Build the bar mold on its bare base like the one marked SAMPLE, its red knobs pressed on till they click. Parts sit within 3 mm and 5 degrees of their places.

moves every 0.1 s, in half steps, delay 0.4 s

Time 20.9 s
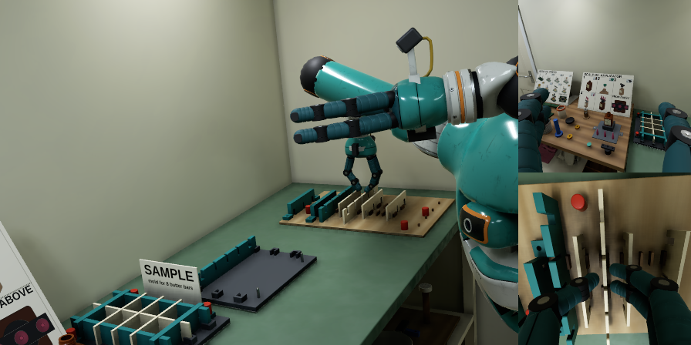C515 R558630677500600501586500449012t500485645i512514646m488514646e531542615 L513532432403507521522508597126t500575645i512426647m488426647e600576371

hold
R499500499
hold
Rt500504500i500497500m500496500
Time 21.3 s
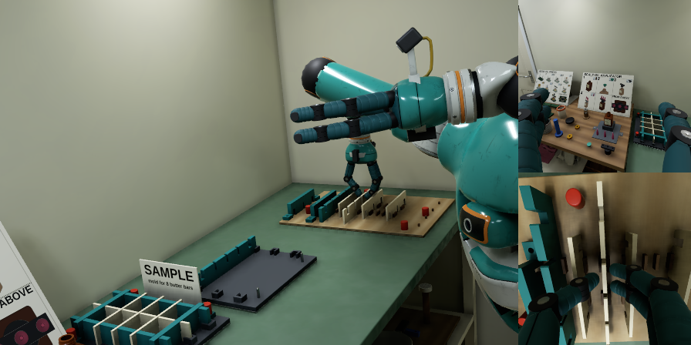C515 R559634677500600501586500449012t500485645i512514646m488514646e532543616 L513532432403507521522508597126t500575645i512426647m488426647e600576371

Rt500505500i500496500
Ri500496500m500496500
Rt500505500i500496500m500495500
Rt500505500i500496500
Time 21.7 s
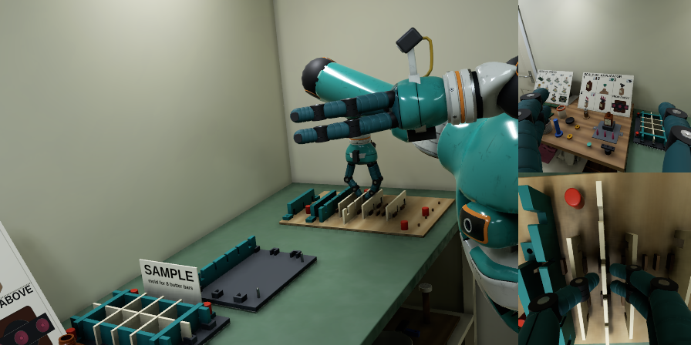C515 R559634677500600501586500449012t500485645i512514646m488514646e532543616 L513532432403507521522508597126t500575645i512426647m488426647e600576371

Rt500499500i500498500m500501500
Rt500509496i500494497m500493497
Rt500518490i500487493m500486493
Rt500525485i500482490m500481490
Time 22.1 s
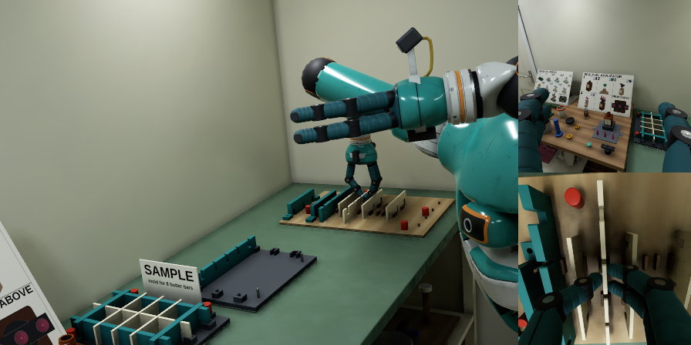C515 R559634677500600501586500449002t500490646i512510647m488510647e532543616 L513532432403507521522508597126t500575645i512426647m488426647e600576371

Rt500523486
Ri500482492
hold
hold
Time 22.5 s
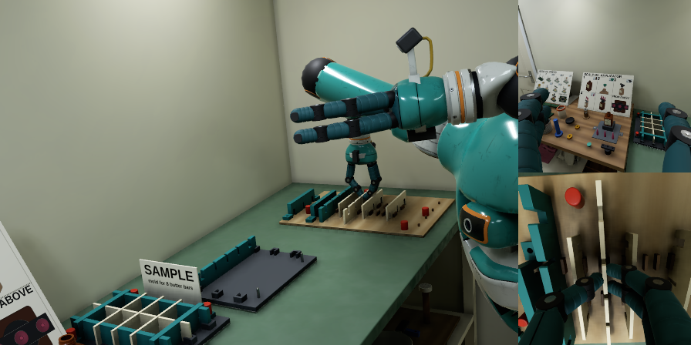C515 R559634677500600501586500449000t500492645i512508646m488509646e532543616 L513532432403507521522508597126t500575645i512426647m488426647e600576371

R500476500
R499448499
R492426491
R482418476
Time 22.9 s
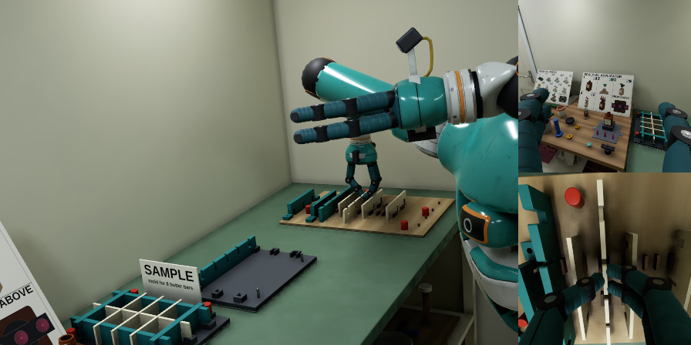C515 R559634677500600501586500449000t500492645i512508646m488508646e532543616 L513532432403507521522508597126t500575645i512426647m488426647e600576371

R461440451
R440474430499500499500
R431494420
R429500415
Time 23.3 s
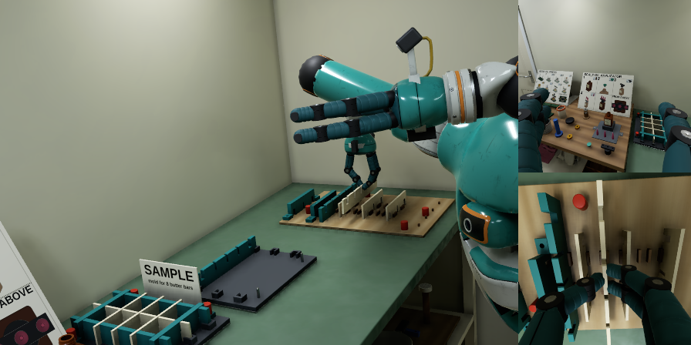C515 R557622676500600501586500449000t500492645i512508646m488508646e528539610 L513532432403507521522508597126t500575645i512426647m488426647e600576371

R429500415
R429500415499500499500
R431498417497500497500
R429500415
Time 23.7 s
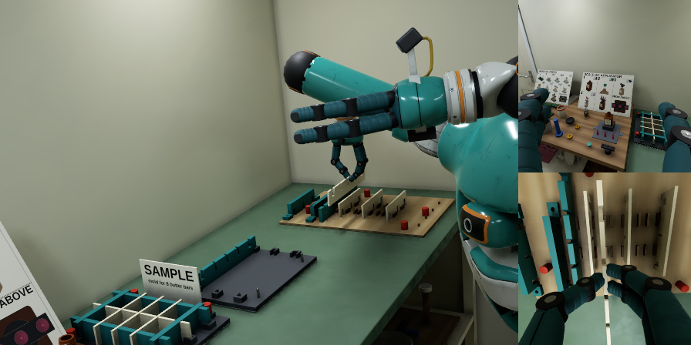C515 R545616661501600501586500449000t500492645i512508646m488508646e518536592 L513532432403507521522508597126t500575645i512426647m488426647e600576371

R429500415497502500500
R429500415
R429498415
R431498417499500499500
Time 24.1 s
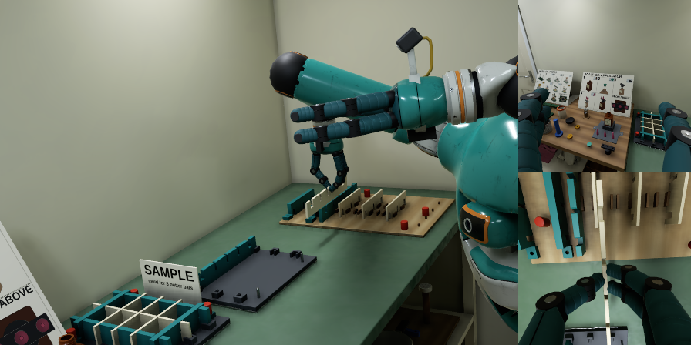C515 R530616643502600501586498449000t500492645i512508646m488508646e512535572 L513532432403507521522508597126t500575645i512426647m488426647e600576371

R431500417
R429500415497500500500
R429500415497500500500e515504435
R429498415
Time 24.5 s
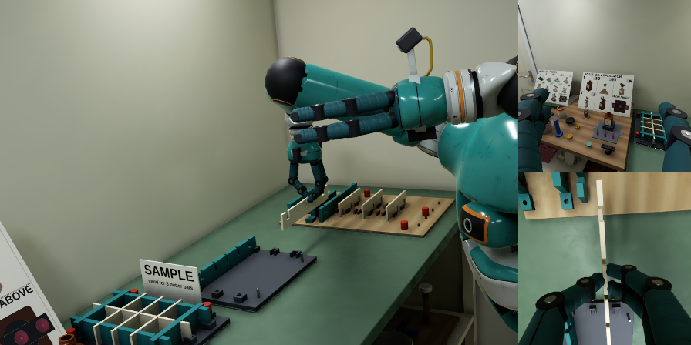C515 R515616624502600500586498448000t500492645i512508646m488508646e511537552 L513532432403507521522508597126t500575645i512426647m488426647e600576371

R429498415
R431500417497500500500
R436506423
R443514433
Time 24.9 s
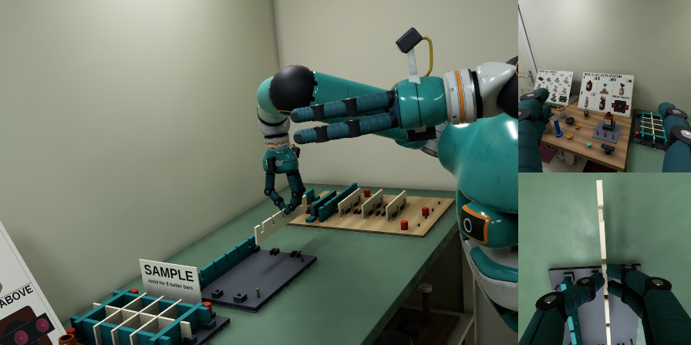C515 R500616607503600499585497448000t500492645i512508646m488508646e514538536 L513532432403507521522508597126t500575645i512426647m488426647e600576371

R461530454
R478544474
R492542491
R497532497500500500500t500522487i500482490
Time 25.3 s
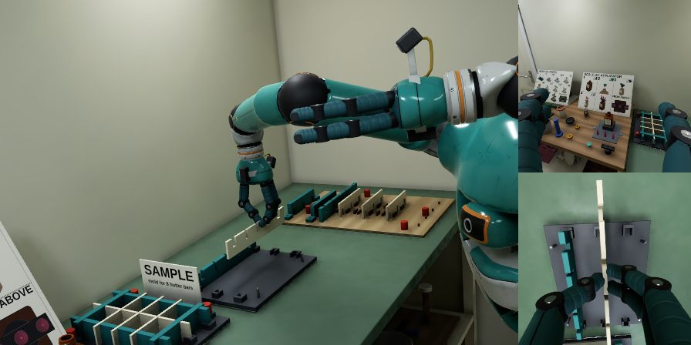C515 R485617589504600498585496448000t500492645i512508646m488508646e516543526 L513532432403507521522508597126t500575645i512426647m488426647e600576371

R501518501
R500506500
hold
hold
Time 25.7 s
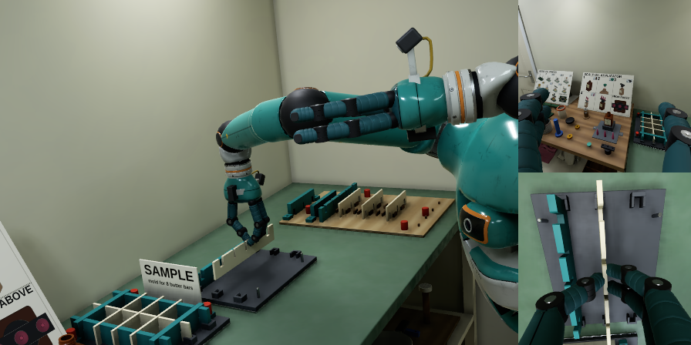C515 R481625584504600498585496448000t500492645i512508646m488508646e515548524 L513532432403507521522508597126t500575645i512426647m488426647e600576371

R500502500
R500506500499502499500
R500510500497504497500
R500512500
R500512500
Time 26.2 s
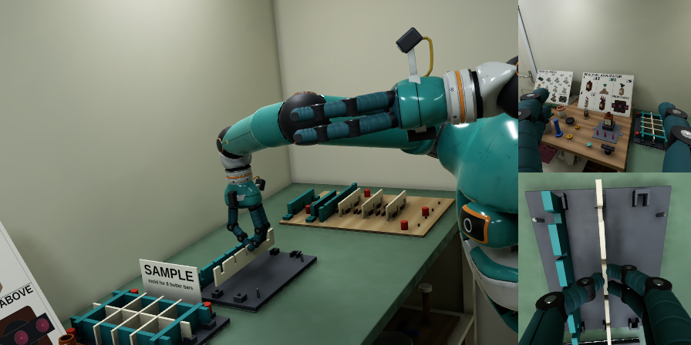C515 R481627584504600498585496448000t500492645i512508646m488508646e515549524 L513532432403507521522508597126t500575645i512426647m488426647e600576371

R500510500
R500510500
R500512500
R500512500
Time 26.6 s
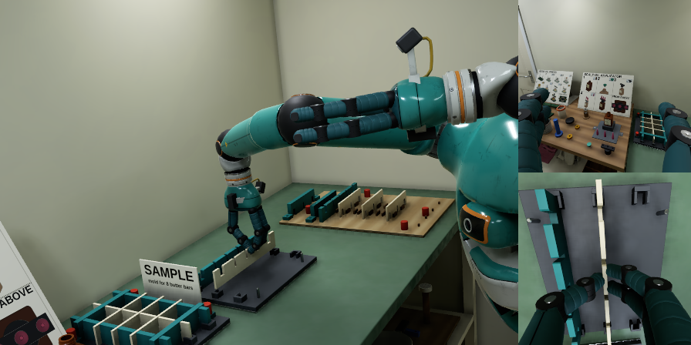C515 R481629584505600497584494447000t500492645i512508646m488508646e514550525 L513532432403507521522508597126t500575645i512426647m488426647e600576371

R500512500
R500510500
hold
hold
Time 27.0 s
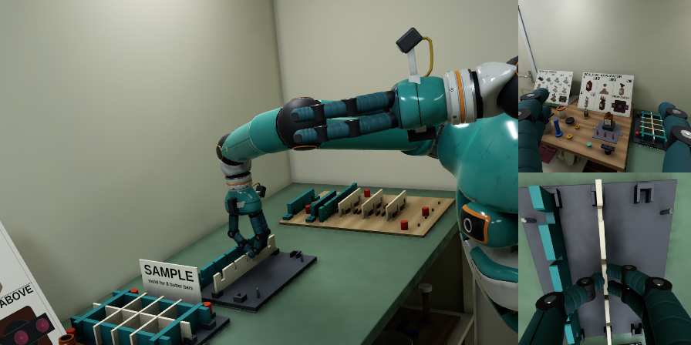C515 R481632584505600497584494447000t500492645i512508646m488508646e514552525 L513532432403507521522508597126t500575645i512426647m488426647e600576371

Rt500518491i500485493m500485493
R500504500t500507497i500494498m500494498
Rt500499500i500501500m500501500
Rt500498500i500502500m500502500
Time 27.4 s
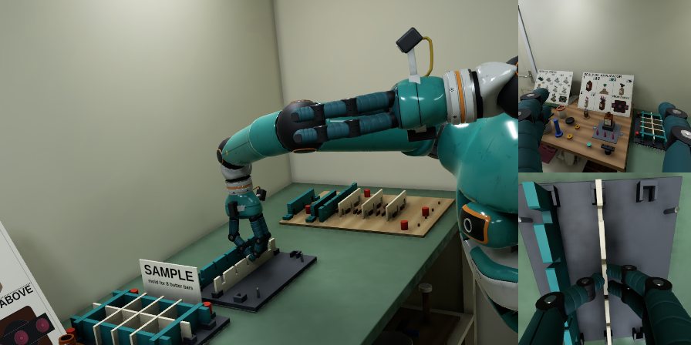C515 R481633584505600497584494447000t500492645i512508646m488508646e514552525 L513532432403507521522508597126t500575645i512426647m488426647e600576371

Rt500497500i500503500m500503500
Rt500497500i500503500m500503500
hold
R501494501t500497500i500502500m500502500
R500474500t500497500m500502500
R501452504i500502500
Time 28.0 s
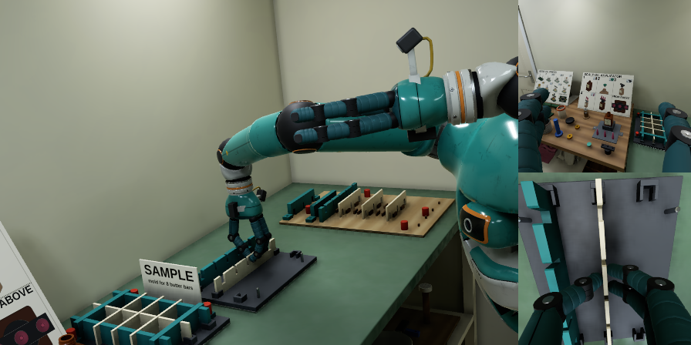C515 R481634584505600497584494447005t500489645i512511646m488511646e513553525 L513532432403507521522508597126t500575645i512426647m488426647e600576371

R515440524503500506500e511454503
R535442550508500511500
R548462573511500517500
R557488587514500520500
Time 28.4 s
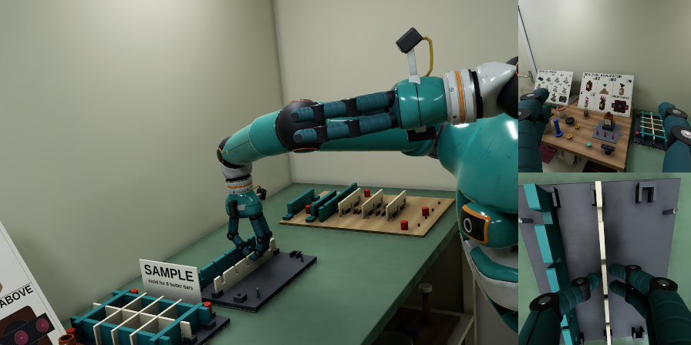C515 R481630584505600497584494447011t500485645i512513646m488514646e514550525 L513532432403507521522508597126t500575645i512426647m488426647e600576371

R561500594515498524500
R561502594515498524500
R561500594517500523500
R561502594517500520500
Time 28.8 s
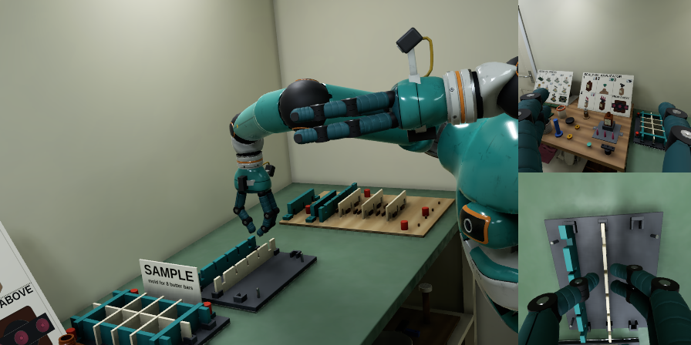C515 R489620596495600503584506447012t500485645i512515646m488514646e515542529 L513532432403507521522508597126t500575645i512426647m488426647e600576371

R561502594514500512500
R559500596511500500500e482504585
R558500594509500494500e486506586
R558500594507500493500e489510586
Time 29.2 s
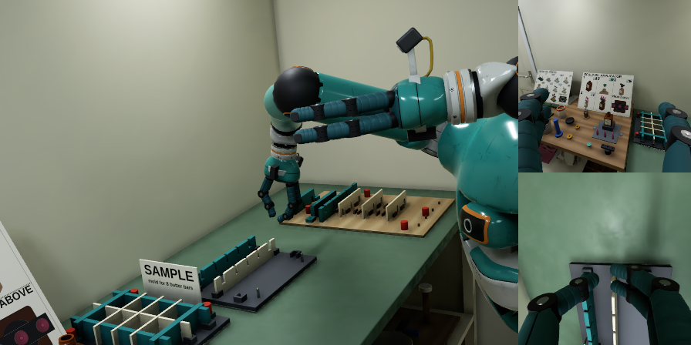C515 R501620617477596514582527449013t500485645i512515646m488514646e512538542 L513532432403507521522508597126t500575645i512426647m488426647e600576371

R558500594506502492500e496514593
R557500596502500490500
R557500596493500487500
R558498597486500486500
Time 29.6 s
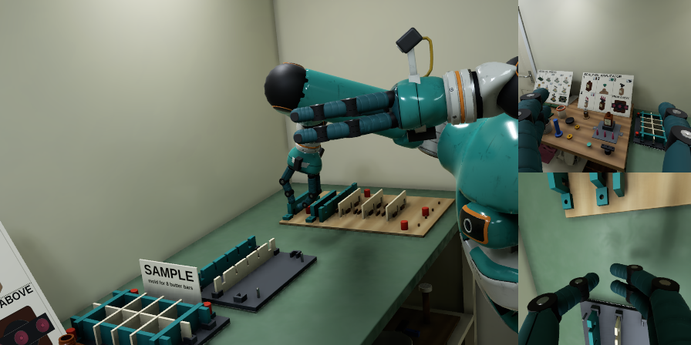C515 R514620637477595521582531451013t500485645i512515646m488514646e509539561 L513532432403507521522508597126t500575645i512426647m488426647e600576371

R558500597482500484500
R557500596482500484500
R554500590485500484500
R550504583486500486500
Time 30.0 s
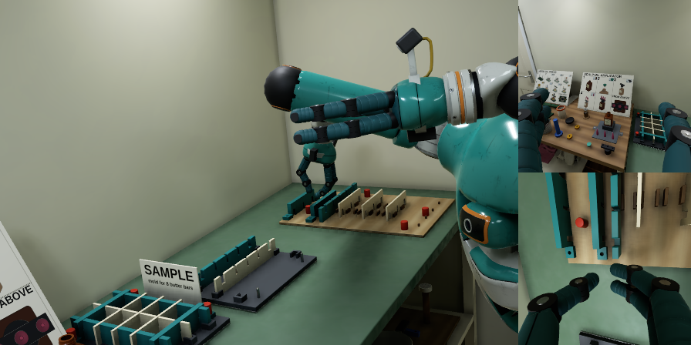C515 R526620658485597519584523451013t500485645i512515646m488514646e512542584 L513532432403507521522508597126t500575645i512426647m488426647e600576371

R539518566489500491500
R526528547493500496500
R514532526
R505528511501500499500
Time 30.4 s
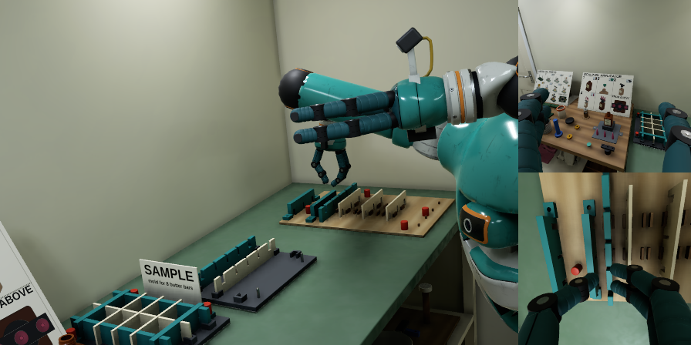C515 R539620677497600505586506449013t500485645i512515646m488514646e522548608 L513532432403507521522508597126t500575645i512426647m488426647e600576371

R500516503
R500506500
hold
hold
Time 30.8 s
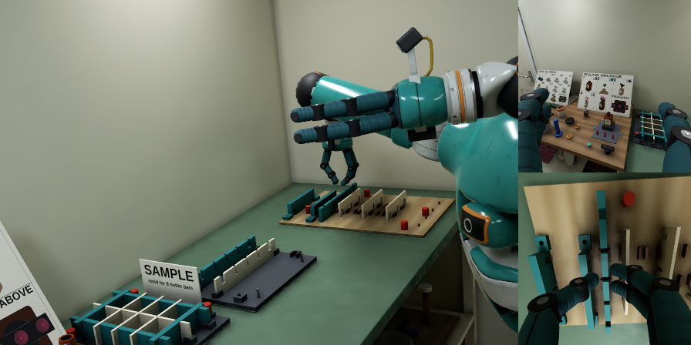C515 R544626686500600500586500449013t500485645i512515646m488514646e528551616 L513532432403507521522508597126t500575645i512426647m488426647e600576371

R500510500
R500520500
R500524500
R500522500
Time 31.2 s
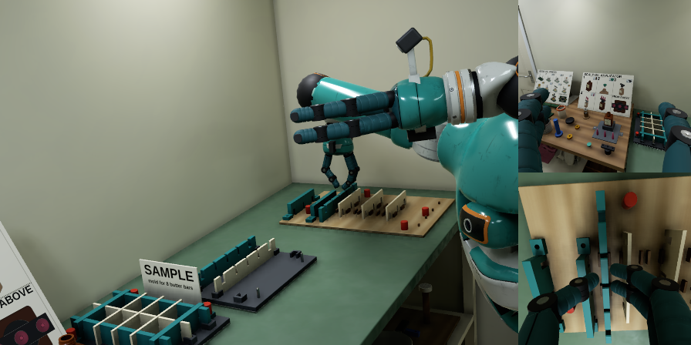C515 R544628686500600501586500449013t500485645i512515646m488514646e528551616 L513532432403507521522508597126t500575645i512426647m488426647e600576371

R500518500
R500514500
hold
hold
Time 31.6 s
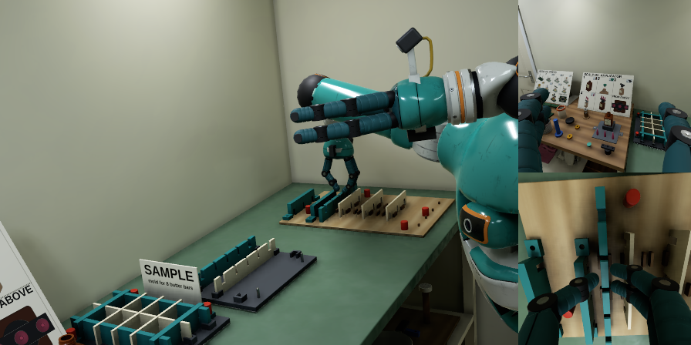C515 R544632686500600500586500449013t500485645i512515646m488514646e528553617 L513532432403507521522508597126t500575645i512426647m488426647e600576371

hold
Rt500504500i500496500m500496500
hold
Rt500504500m500496500
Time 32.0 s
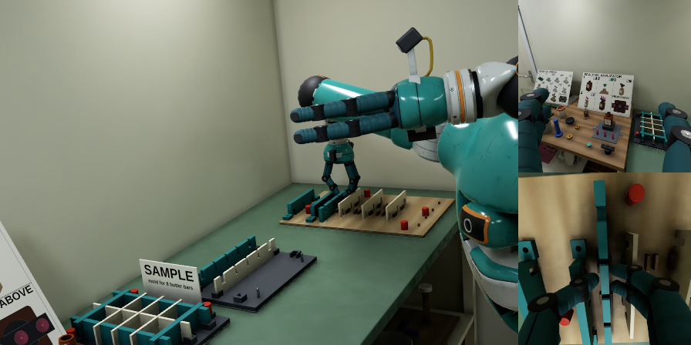C515 R544634686500600500586500449012t500485645i512515646m488514646e529553617 L513532432403507521522508597126t500575645i512426647m488426647e600576371

Rt500499500i500499500m500501500
Rt500508497i500494498m500494498
Rt500518491i500487494m500486494
Rt500524487i500482492m500481491
hold
Ri500482492m500481491
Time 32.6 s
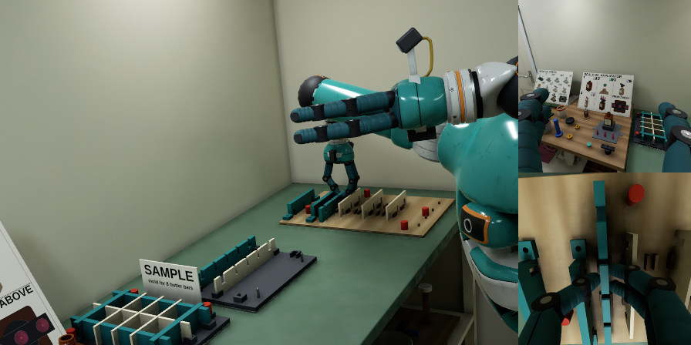C515 R544634686500600501586500449007t500487645i512512646m488512646e529553617 L513532432403507521522508597126t500575645i512426647m488426647e600576371

hold
hold
R500476500
R499448499
R496424490
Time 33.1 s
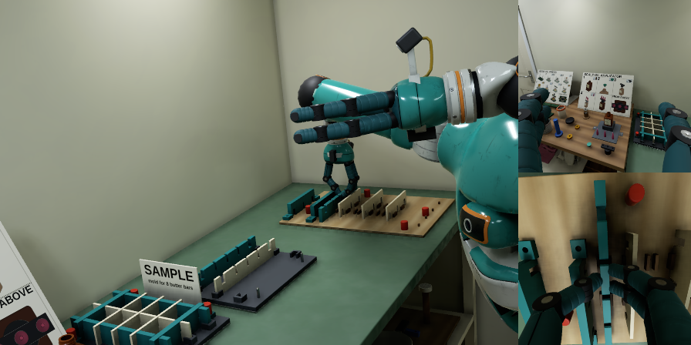C515 R544634686500600500586500449004t500490644i512511646m488511646e529553617 L513532432403507521522508597126t500575645i512426647m488426647e600576371

R490416476
R475440446499500499500
R460474416
R452492402
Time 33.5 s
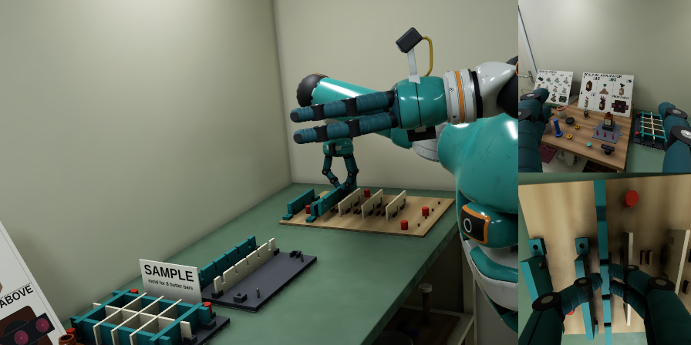C515 R544625685500600501586500449004t500490644i512511646m488511646e527550615 L513532432403507521522508597126t500575645i512426647m488426647e600576371

R453498400
R455500402497500500500
R455500402496500499500
R455500402
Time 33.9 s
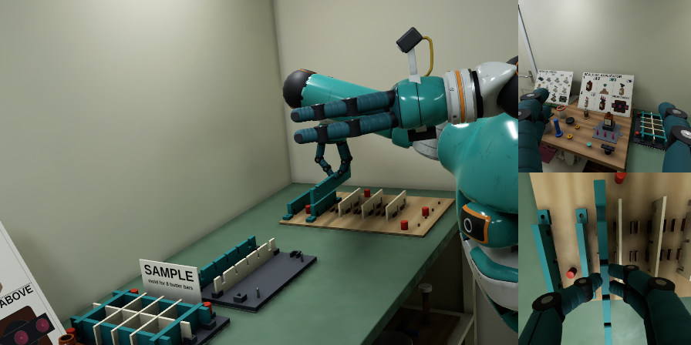C515 R536616670501600501586500449004t500490644i512511646m488511646e517546599 L513532432403507521522508597126t500575645i512426647m488426647e600576371

R453500400
R453500400499500499500
R455500402
R453500400
